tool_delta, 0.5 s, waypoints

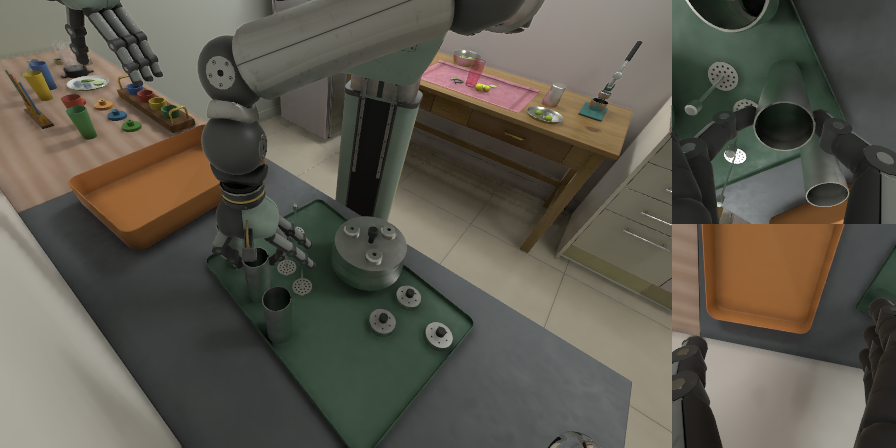R -385 224 598, 0 100 0, 93 0 -36, 126, tips 0 -75 145, 23 74 147, 0 74 147, -23 74 147. L -109 447 344, 0 100 0, -99 0 -15, 40, tips 0 30 144, 23 -95 136, 0 -28 146, -23 -95 136. Base. Camera 560, 5 71 70, 100 -7 0

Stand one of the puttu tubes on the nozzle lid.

R500500500 L493470407500500500485t500483496i500510507m500525492r500510507 B500500500
